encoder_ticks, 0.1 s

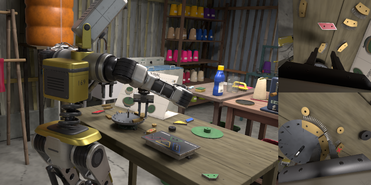R joints 57 42 -67 118 -112 100 43, 371 -150 78, 1 0 -100, 44 -90 0, 25. L joints 96 36 -101 109 -88 81 -37, 410 120 132, 0 0 -100, 95 -32 0, 42. Torso joints 410. Base. Camera -916 -806 534, 86 46 -22, 48 -87 6
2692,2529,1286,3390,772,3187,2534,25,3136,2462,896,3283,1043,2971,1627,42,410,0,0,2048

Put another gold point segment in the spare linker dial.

2694,2522,1283,3382,772,3188,2534,0,3136,2462,896,3282,1043,2971,1627,42,410,0,0,2048
